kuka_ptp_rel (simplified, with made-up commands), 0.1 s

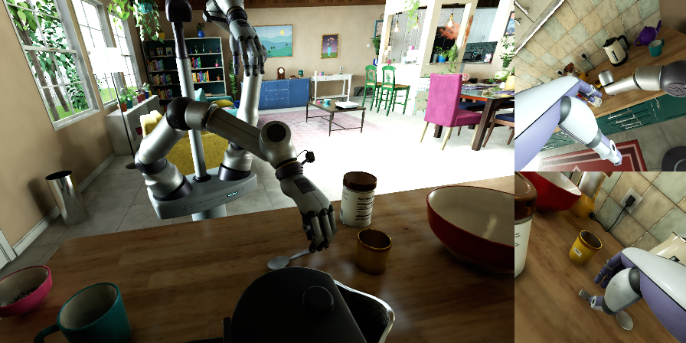R joints -28 58 68 -67 40 73, 722 19 37, 13 -1 -99, 99 -8 13, 26, tips 17 30 137, 24 73 138, 5 72 138, -14 74 134. L joints -66 1 84 -39 90 51, 309 85 385, 0 0 -100, -99 13 0, 106, tips 17 12 136, 28 -115 137, 5 -116 138, -18 -116 134. Camera 1046 -317 415, -79 46 -41, 52 85 -5

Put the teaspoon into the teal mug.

R: PTP_REL {A1 0.11, A2 -0.05, A3 0.55, A4 -0.62, A5 -0.26, A6 0.71}
R: GRIP(25.5)
